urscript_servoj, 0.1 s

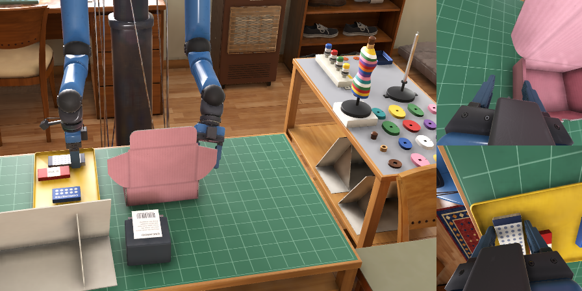R joints 7 1 93 0 -94 -97, 436 -260 19, 0 0 -100, 100 -1 0, 64. L joints -3 6 87 14 -53 -6, 617 146 83, 64 -22 -74, -14 -98 17, 60. Torso joints 757. Base. Camera 2059 -242 1190, -79 23 -57, 24 97 6
servoj([0.1250, 0.0091, 1.6257, 0.0024, -1.6344, -1.6868]) # right
rq_move(81) # right
servoj([-0.0515, 0.1128, 1.5167, 0.2384, -0.9231, -0.0977]) # left
rq_move(91) # left
set_torso([0.757])
set_base([0.000, 0.000, 0.0000])

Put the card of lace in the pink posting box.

servoj([0.1250, 0.0125, 1.6224, 0.0025, -1.6348, -1.6868]) # right
rq_move(189) # right
servoj([-0.0611, 0.1209, 1.4911, 0.2106, -0.9176, -0.0866]) # left
rq_move(92) # left
